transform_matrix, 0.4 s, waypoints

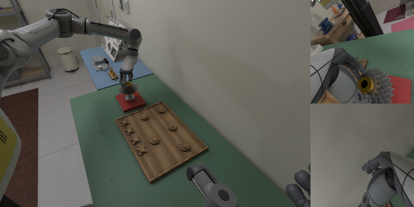R 536 -232 507, 14 99 -3, 94 -14 -31, 104, tips 9 -10 133, 25 112 135, 7 113 135, -11 113 131. L 463 542 140, 0 1 -100, 54 84 1, 46, tips 13 -19 134, 26 -82 135, 7 -82 135, -11 -45 65. Base. Camera 428 -276 654, 17 75 -64, 97 -25 -3
right matrix: 0.310 0.941 0.138 0.536 -0.015 -0.141 0.990 -0.232 0.951 -0.309 -0.029 0.507; gripper: 0.104; thumb: 0.009 -0.010 0.133; index: 0.025 0.112 0.135; middle: 0.007 0.113 0.135; ring: -0.011 0.113 0.131
left matrix: -0.843 0.538 -0.004 0.463 0.538 0.843 0.014 0.542 0.011 0.010 -1.000 0.140; gripper: 0.046; thumb: 0.013 -0.019 0.134; index: 0.026 -0.082 0.135; middle: 0.007 -0.082 0.135; ring: -0.011 -0.045 0.065
base: 0.000 0.000 0.000

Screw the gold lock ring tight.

right matrix: 0.308 0.941 0.139 0.535 -0.016 -0.141 0.990 -0.232 0.951 -0.307 -0.028 0.508
left matrix: -0.949 -0.316 -0.002 0.462 -0.316 0.949 0.002 0.541 0.002 0.002 -1.000 0.141; gripper: 0.045; thumb: 0.014 -0.020 0.134; ring: -0.011 -0.044 0.070
